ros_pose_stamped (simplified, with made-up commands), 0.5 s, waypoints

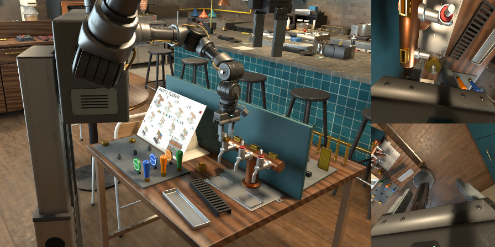R 436 -340 690, 0 0 -100, 0 -100 0, 110. L 529 271 206, 0 0 -100, -88 -47 0, 42. Base. Camera 140 -1113 817, 14 92 -36, 99 -15 2
right_pose: {position: {x: 0.4356, y: -0.3401, z: 0.6905}, orientation: {x: -1.000, y: 0.000, z: 0.000, w: 0.000}}
right_gripper: {position: 0.1100}
left_pose: {position: {x: 0.5288, y: 0.2711, z: 0.2062}, orientation: {x: 0.857, y: -0.516, z: -0.001, w: 0.000}}
left_gripper: {position: 0.0417}
base: {forward: 0.0000, left: 0.0000, turn_left: 0.000}

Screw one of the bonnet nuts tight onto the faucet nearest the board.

right_pose: {position: {x: 0.4357, y: -0.3401, z: 0.6904}, orientation: {x: -1.000, y: 0.000, z: 0.000, w: 0.000}}
left_pose: {position: {x: 0.5276, y: 0.2710, z: 0.2060}, orientation: {x: 0.997, y: 0.074, z: -0.001, w: 0.001}}
base: {forward: -0.0001, left: 0.0000, turn_left: 0.000}
